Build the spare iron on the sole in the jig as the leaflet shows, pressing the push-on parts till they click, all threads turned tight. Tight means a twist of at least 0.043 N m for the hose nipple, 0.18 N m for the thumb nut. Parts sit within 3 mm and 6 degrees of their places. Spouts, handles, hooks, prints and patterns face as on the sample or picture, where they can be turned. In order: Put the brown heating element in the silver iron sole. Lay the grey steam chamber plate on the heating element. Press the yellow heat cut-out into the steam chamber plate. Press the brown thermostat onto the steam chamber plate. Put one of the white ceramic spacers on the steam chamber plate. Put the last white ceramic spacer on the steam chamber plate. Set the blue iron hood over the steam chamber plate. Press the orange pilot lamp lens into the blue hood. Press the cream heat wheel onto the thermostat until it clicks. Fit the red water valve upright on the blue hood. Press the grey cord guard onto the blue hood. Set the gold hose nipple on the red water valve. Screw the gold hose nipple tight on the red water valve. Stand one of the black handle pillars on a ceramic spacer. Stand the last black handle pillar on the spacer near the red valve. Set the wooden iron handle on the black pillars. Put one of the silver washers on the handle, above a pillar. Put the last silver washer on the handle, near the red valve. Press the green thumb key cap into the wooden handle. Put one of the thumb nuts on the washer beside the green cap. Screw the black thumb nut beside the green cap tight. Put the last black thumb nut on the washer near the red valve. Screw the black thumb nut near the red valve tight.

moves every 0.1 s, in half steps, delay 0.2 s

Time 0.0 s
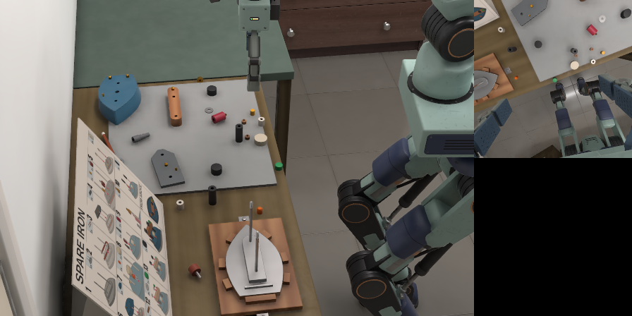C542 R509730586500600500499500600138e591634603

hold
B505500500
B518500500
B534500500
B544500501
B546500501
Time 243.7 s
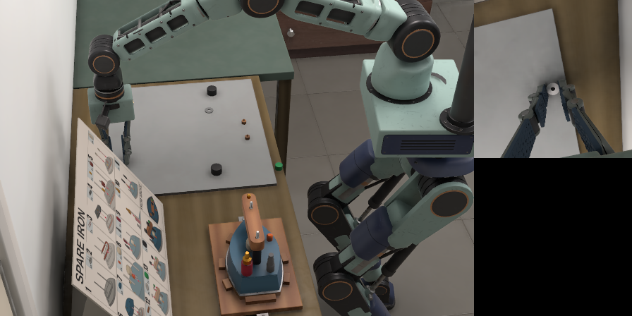C542 R431791586500600501402500481019e511686593

R500494500
hold
hold
R500500500500500500508
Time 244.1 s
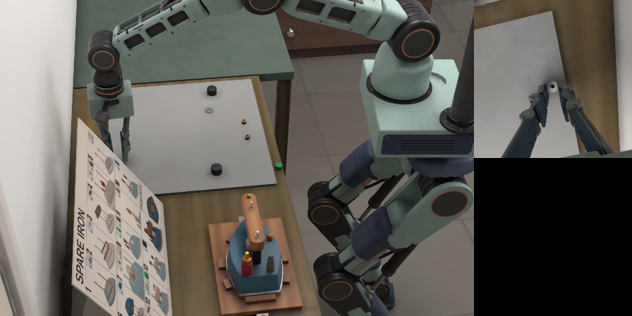C542 R431789586500600501402500481019e512685593

hold
hold
hold
hold
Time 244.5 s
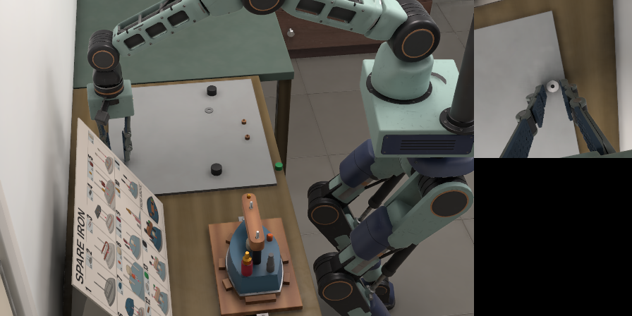C542 R431789586500600501402500481027e512685593

R500502500500504500500
R500502500500512500500
R500504500500520500500
R500506500500528500500
R502510500500528500500
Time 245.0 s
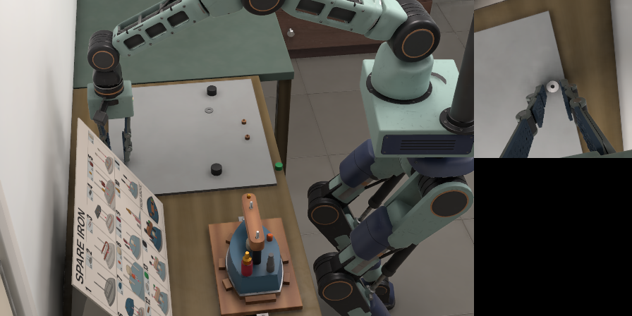C542 R431789586500600501401500489027e512685592

R502512500500520500500
R500516500500512500500
R500518500
R500518500
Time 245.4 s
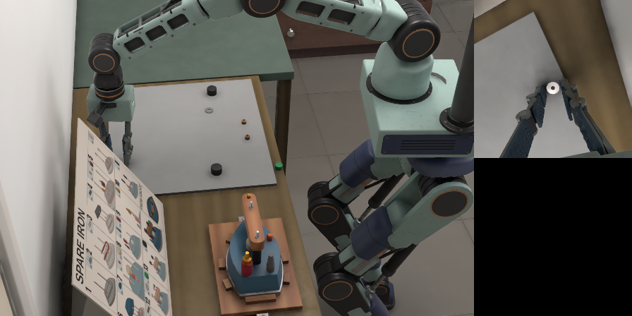C542 R431791586500600500400500505027e512686591

R500520500
R500522500
R500522500500500500492
hold
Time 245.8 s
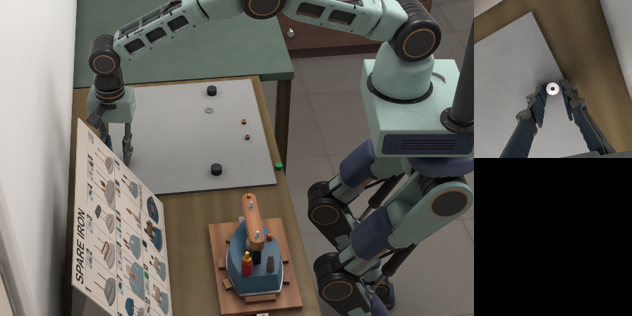C542 R431792586500600500400500506027e511687591

R500522500500500500491
hold
hold
R500518500
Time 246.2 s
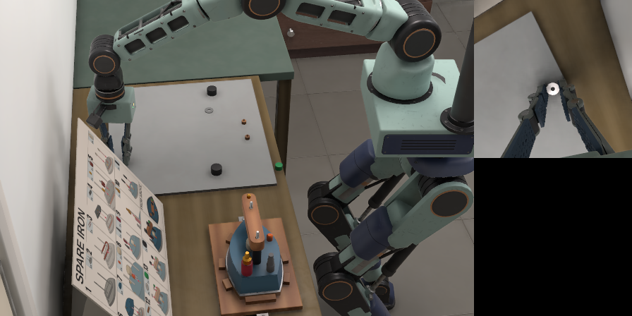C542 R431792586500600500400500506021e511687591

R500514500
R500504500
R500492500
R500484500
R500482498
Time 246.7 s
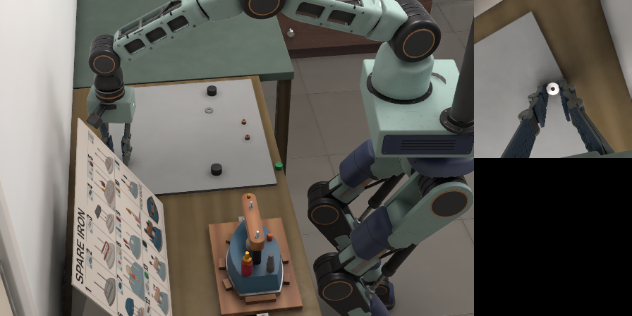C542 R431792586500600500400500506021e512686591

R500488498
hold
hold
hold
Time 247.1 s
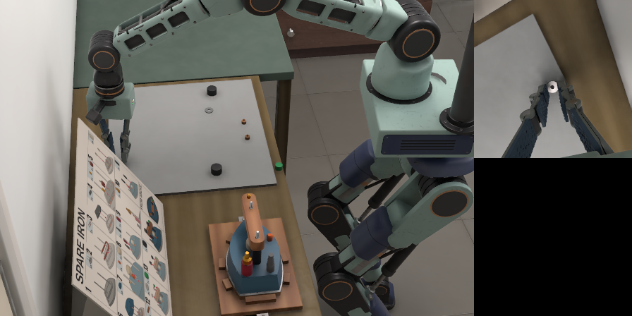C542 R431789585500600500400500506018e512684591

R500500500500500500509
hold
hold
hold
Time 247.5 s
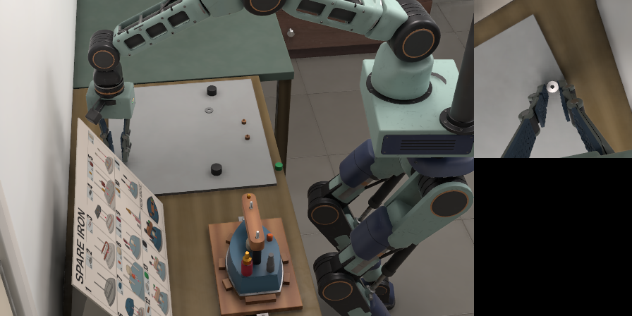C542 R431788585500600500400500506027e512684591

R500502500500496500500
R500502500500490500500
R500504500500482500500
R500506500500474500500
R502510502500472500500
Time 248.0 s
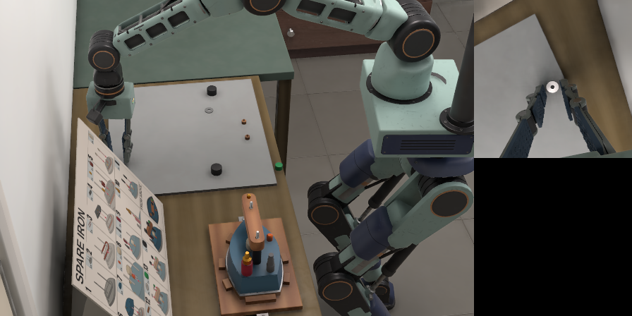C542 R431789585500600500400500501027e512684592

R502512502500478500500
R500514500500486500500
R500518498
R500518500
